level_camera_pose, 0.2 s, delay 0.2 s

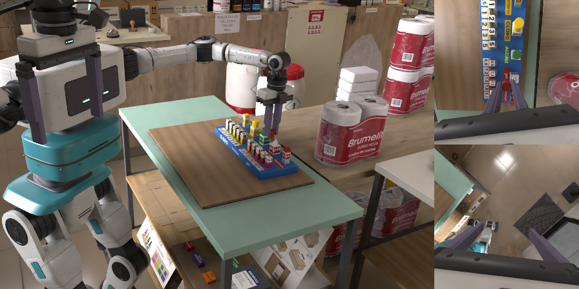R -258 330 720, 0 100 0, -49 0 -87, 128. L 216 657 1401, -2 100 -1, 83 2 55, 25. Base. Camera 788, 1 45 89, 100 -3 0
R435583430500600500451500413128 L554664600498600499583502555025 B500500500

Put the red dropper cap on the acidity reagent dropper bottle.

L559667604500600500576500565017
